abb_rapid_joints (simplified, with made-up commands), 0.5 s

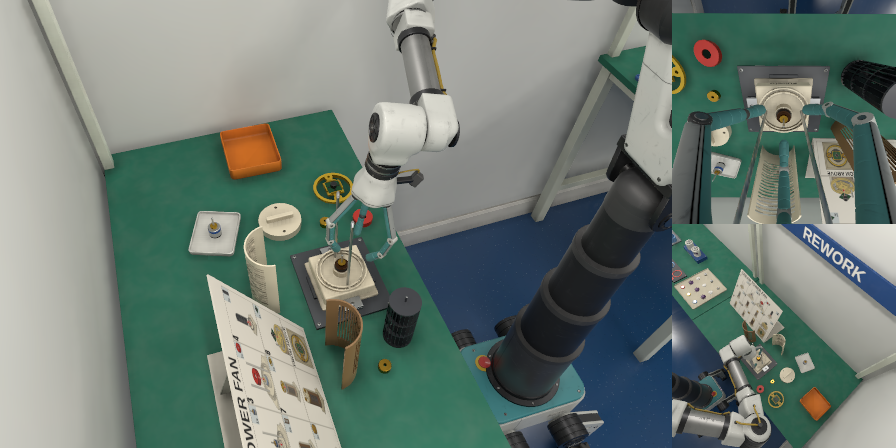R joints 61 52 -97 127 47 -76 19, 456 -169 124, 18 1 -98, 45 89 9, 61, tips 0 -37 200, 32 18 199, -31 18 199. Torso joints 534. Base. Camera 701 428 979, -20 -60 -78, -96 29 3
MoveAbsJ [61.0,52.5,-97.2,126.7,46.7,-75.5,18.8], v10, fine, tool0;
g_MoveTo 60.6;
Set_thumb [0.0,-36.8,199.7];
Set_index [32.1,18.3,199.5];
Set_middle [-31.4,18.2,199.3];
Set_torso [534.3];
Set_base [0.0,0.0,0.0];

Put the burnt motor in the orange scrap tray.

MoveAbsJ [62.7,51.0,-97.3,123.2,48.4,-74.2,17.1], v50, fine, tool0;
g_MoveTo 60.9;
Set_thumb [0.0,-36.9,199.7];
Set_index [32.3,18.3,199.4];
Set_middle [-31.3,18.0,199.3];
Set_base [0.1,0.1,0.0];
